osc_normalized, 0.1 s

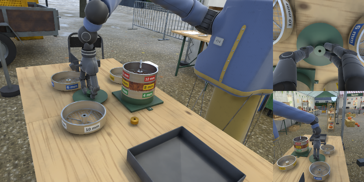R 868 -114 32, -1 0 -100, 14 -99 -1, 33, tips 0 -28 176, 15 27 177, -15 27 177. Camera 1049 622 445, -45 -76 -46, -88 46 9

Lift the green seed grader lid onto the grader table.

[0.000, 0.000, 0.000, 0.000, 0.000, 0.000, 0.33, 0.000, 0.011, 0.001, 0.000, 0.012, 0.001, 0.000, 0.012, 0.001]
